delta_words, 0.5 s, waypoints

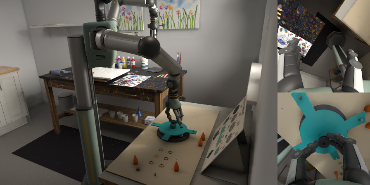R 176 588 1137, 0 100 -1, 62 0 -79, 27, tips 0 -22 145, 23 16 145, 0 22 147, -23 85 142. L 124 180 1824, 0 100 0, 2 0 -100, 126, tips 0 76 145, 23 -74 147, 0 -74 147, -23 -74 147. Base. Camera 1491, -2 33 94, 100 5 0

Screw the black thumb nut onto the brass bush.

R down 1 cw 27 close 15t500504499i500500500m500494499r500499500 L right 0 tipaway 0 B500500500
